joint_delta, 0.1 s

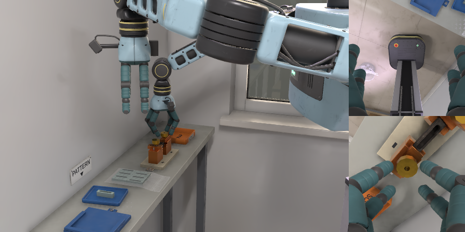R joints 78 82 -108 77 95 -61 -24, 397 -562 86, 0 0 -100, 95 31 0, 31, tips 18 -24 131, 19 24 131, -19 24 131, -19 -24 131. L joints 103 13 -88 78 -78 97 -23, 485 1 360, 0 0 -100, 0 -100 0, 112, tips 19 66 131, 19 -66 131, -19 -66 131, -19 66 131. Torso joints 787. Base. Camera 478 938 618, -8 -95 -30, -100 8 1

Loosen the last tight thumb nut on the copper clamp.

R491526507530491504915501t500500500i500501500r500500500 B500500500
